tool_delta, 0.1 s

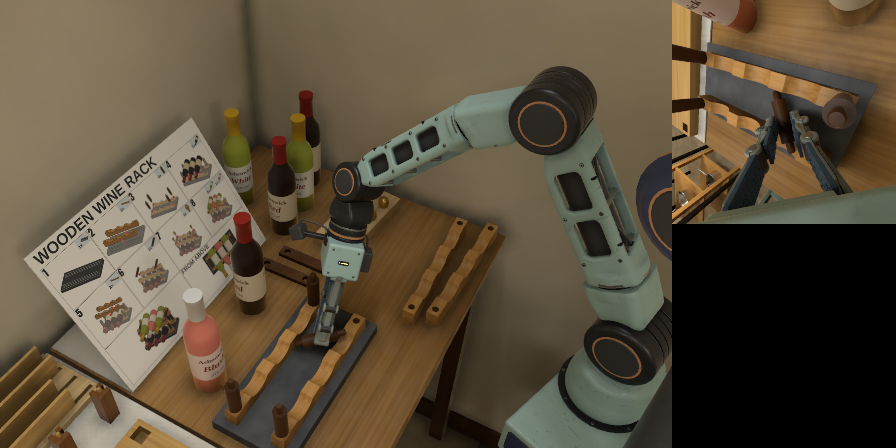R -18 1007 748, -21 89 -40, -5 40 92, 22. Base. Camera 1070, 0 71 71, 100 0 0

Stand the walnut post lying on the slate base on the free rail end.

R504492483500500500491 B500500500
